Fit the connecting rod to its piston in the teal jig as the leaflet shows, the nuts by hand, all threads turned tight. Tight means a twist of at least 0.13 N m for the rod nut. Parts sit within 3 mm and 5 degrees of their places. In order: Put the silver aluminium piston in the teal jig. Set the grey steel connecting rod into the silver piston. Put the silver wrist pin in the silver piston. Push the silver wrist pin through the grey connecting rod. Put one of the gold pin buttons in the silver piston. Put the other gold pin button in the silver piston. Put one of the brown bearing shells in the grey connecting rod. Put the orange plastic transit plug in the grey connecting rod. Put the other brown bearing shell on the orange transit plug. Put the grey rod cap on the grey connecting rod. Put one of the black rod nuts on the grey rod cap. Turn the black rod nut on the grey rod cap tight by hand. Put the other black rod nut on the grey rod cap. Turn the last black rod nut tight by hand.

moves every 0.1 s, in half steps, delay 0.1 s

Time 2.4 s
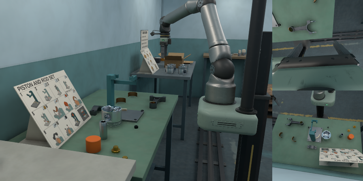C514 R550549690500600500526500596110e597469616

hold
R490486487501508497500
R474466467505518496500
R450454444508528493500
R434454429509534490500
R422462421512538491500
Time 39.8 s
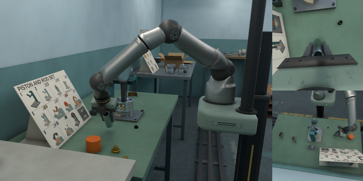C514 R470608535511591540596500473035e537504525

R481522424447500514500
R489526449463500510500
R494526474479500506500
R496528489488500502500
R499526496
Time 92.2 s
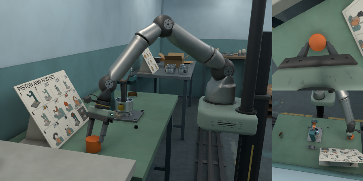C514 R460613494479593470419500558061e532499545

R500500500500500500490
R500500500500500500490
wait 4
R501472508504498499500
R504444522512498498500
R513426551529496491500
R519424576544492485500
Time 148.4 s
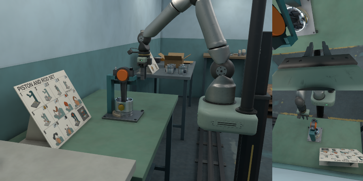C514 R513574616500600499530501595031e576462582

R501584502500404500500
R500584500500404500500
R499584496500406500500e465536552
R495582493500408500500e465540552
R496568495501422502500e467536543
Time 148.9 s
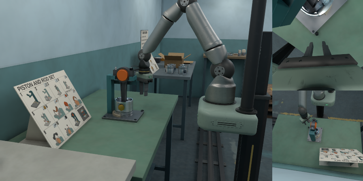C514 R514600617501600499435501576031e565470594

R496552495501440502500e474528532
R497530497500466500500e485516517
Re495506504
hold
hold
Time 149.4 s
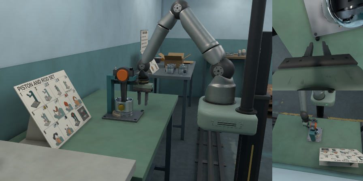C514 R513612616501600500408501538031e559477602

R499520498501502502500
R499540498503504501500
R499546498
R499538498
R500522500
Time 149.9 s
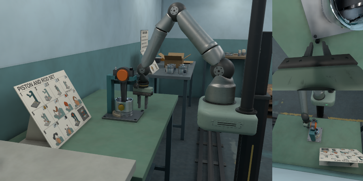C514 R513618615500600501408500540031e555481602

hold
hold
R500500500500500500469
hold
hold
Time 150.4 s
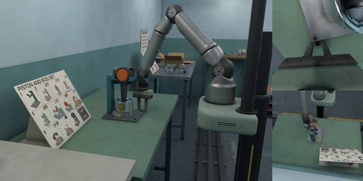C514 R513622615500600501408500540023e553483603

hold
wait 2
R497468503500494500500
R493432509500484500500
R485406517500466500500
R475394523499450498500
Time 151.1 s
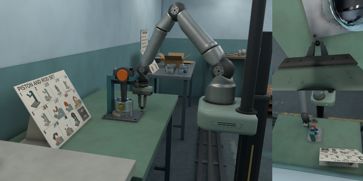C514 R512614616500600501406499535018e558478602

R466386524499444498500
R463386521500442500500
R457386517500440500500
R451388513498442501500
R446392506497442499500
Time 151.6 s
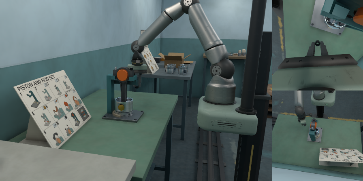C514 R503583622500600501402500482018e572470602

R440396495499442498500
R430404480500442500500
R425416463500442500500
R430436437500442500500
R440458416500444500500
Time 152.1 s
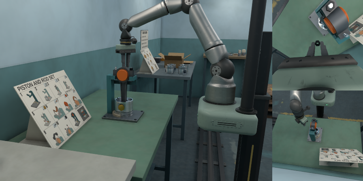C514 R485555618500600500427500432018e570471602

R462480414500452500500
R485498429498464501500
R497502460498480501500
R499500487
hold
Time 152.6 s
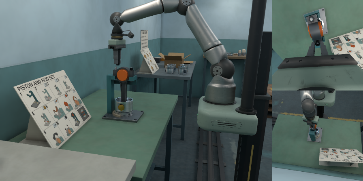C514 R477549600500600500458500409018e565472598

hold
R491506504501500502500
R483510507
R488512507
R495514504
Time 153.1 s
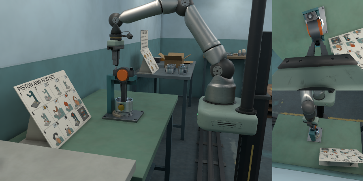C514 R474551600500600500459500409018e564473599

R498516501
R500516500
R500508500
R500502500501500502500
hold
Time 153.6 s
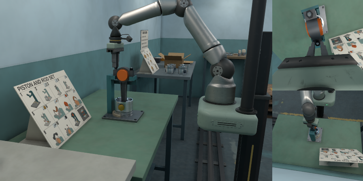C514 R474554601499600500459500409019e563474600

hold
R501500502500550500500
R503500501500598500500
R503500501500612500500
R503502501500612500500
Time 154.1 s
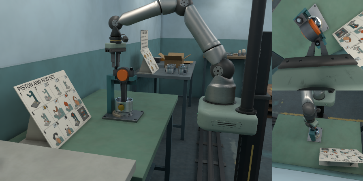C514 R474554601499600501421500439019e563473597

R503502501500614500500
R503502501500614500500
R502502499500614500500
R502502499500614500500
R502500499500614500500
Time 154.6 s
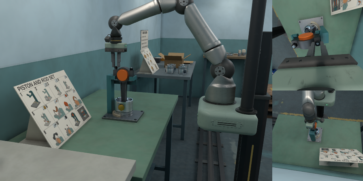C514 R475554601501600501409500542018e561471590

R501500497500614500500
R501500497500612500500
R501500497500612500500
R501500497500614500500
R501500497498614501500
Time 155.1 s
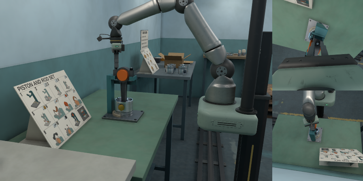C514 R475554600501600500496500600018e560470584

R499500496498614501500
R499502496500614500500
R497502499500614500500
R497500499498614501500
R497502499498614501500
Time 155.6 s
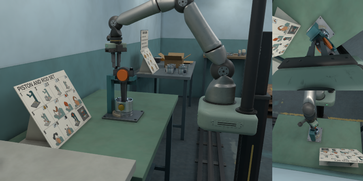C514 R475554600501600499587500549019e559470578

R497502499500612500500
R498500501500612500500
R498500501500614500500
R498502501500614500500
R496502501500606500500
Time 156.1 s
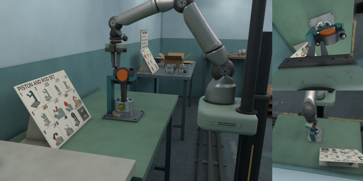C514 R474554600499600499583500445018e557471572

R498502501500566500500
R500500500500522500510
R500500500500504500507
R500500500
hold
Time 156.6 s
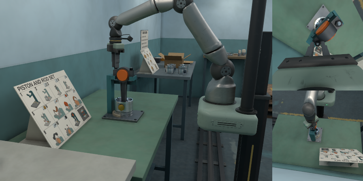C514 R474554600499600499554500416025e556471569

R500498500500490500500
R503498501500452500500
R505498502500410500500
R503498503500392500500
R500500500500390500500
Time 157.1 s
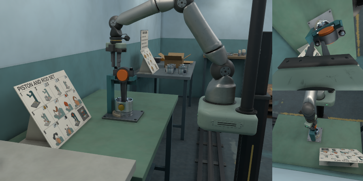C514 R475554600499600499587500450025e557471571

R500500500500390500500
R500500500500388500500
R500500500500388500500
R500500500500390500500
R500500500500390500500
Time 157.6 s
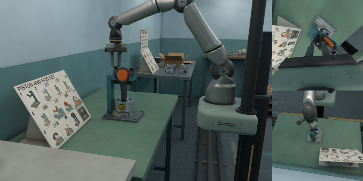C514 R475554600501600499585500552025e558470577

R500500500500388500500
R500500500500388500500
R501500502500390500500
R500500500500390500500
R500500500500390500500
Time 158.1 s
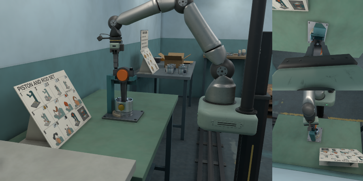C514 R475554600501600500495500600025e559471582

R500502500500390500500
R500502500500388500500
R500500500500388500500
R500500500500390500500
R500502500500390500500
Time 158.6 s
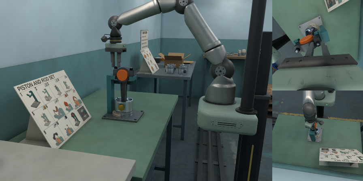C514 R475554600501600501415500553025e561471588

R498502501500388500500e507504529
R498502501500388500500
R501502502500398500500
R502502499500438500500
R500500500500478500500
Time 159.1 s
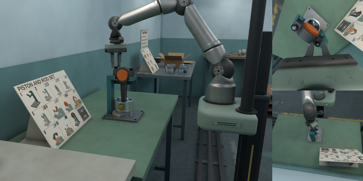C514 R475554600500600501414501448025e562472595

hold
hold
R499500498500502500475
R499500498500508500500
R500500500500546500500
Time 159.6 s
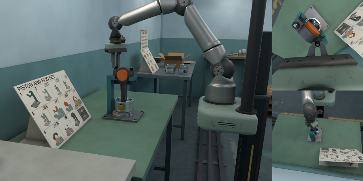C514 R475554600500600501416501446016e562472595

R500500500500588500500
R500500500500608500500
R502500499500610500500
R502500499501610502500
R500500500500610500500
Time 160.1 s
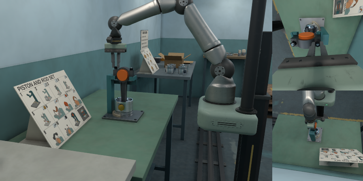C514 R475554600501600501404500529016e561471590

R500500500500610500500
R499500498500610500500
R499500498500610500500
R500500500500610500500
R500500500501610502500
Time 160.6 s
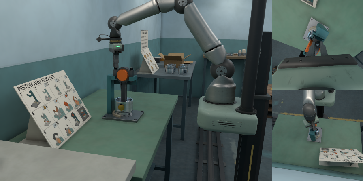C514 R475554600502600500480500598016e559471584

R499500498501610502500
R499500498498610501500
R499500498498610501500
R499500498500610500500
R499500498500608500500
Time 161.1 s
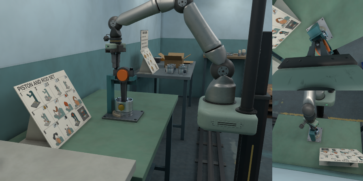C514 R475555600501600499576500565016e559470579

R500500500500608500500
R500500500501610502500
R500500500501610502500
R500500500498610501500
R498500501498610501500
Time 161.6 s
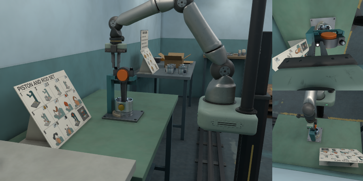C514 R475555600500600499594500466016e557470573

R498500501500610500500
R500500500500610500500
R500500500500602500500
R500500500500564500500
R500500500500522500510
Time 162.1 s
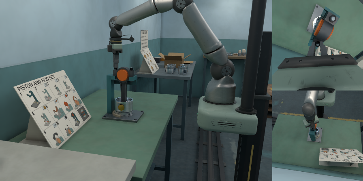C514 R475555600499600500524500403016e556471567

hold
R500498500
hold
R500500500500492500500
R499500498500452500500
